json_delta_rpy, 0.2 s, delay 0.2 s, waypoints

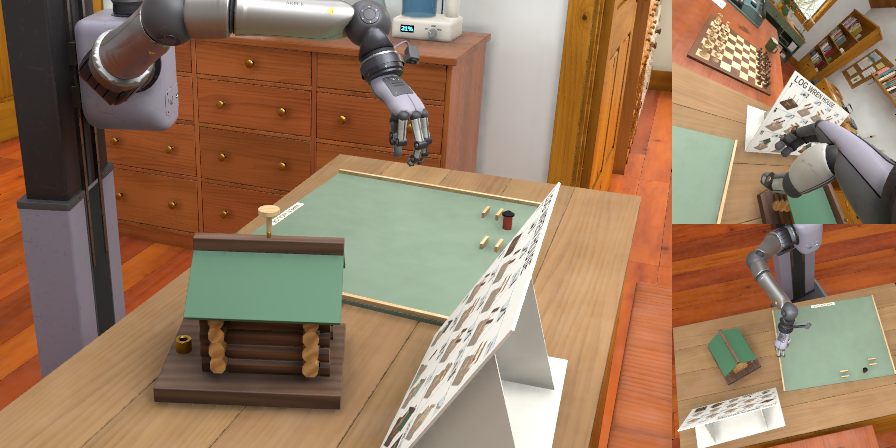R 592 -412 253, 0 1 -100, 60 -80 0, 32, tips 13 17 105, 20 61 105, 5 62 105, -8 34 55. Base. Camera 604 -1640 643, -9 92 -38, 99 10 2

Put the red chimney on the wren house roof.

{"arm": {"position": {"x": 4.2, "y": 3.2, "z": -1.2}, "rotation": {"roll": -0.2, "pitch": 0.2, "yaw": -0.1}, "thumb": {"thumb_x": 0.1, "thumb_y": -0.1, "thumb_z": 0.0}, "index": {"index_x": 0.0, "index_y": 0.4, "index_z": 0.0}, "middle": {"middle_x": 0.0, "middle_y": 0.1, "middle_z": 0.0}, "ring": {"ring_x": 0.0, "ring_y": 0.1, "ring_z": -0.5}}, "base": {"forward": 35.6, "left": 32.9, "turn_left": 4.4}}
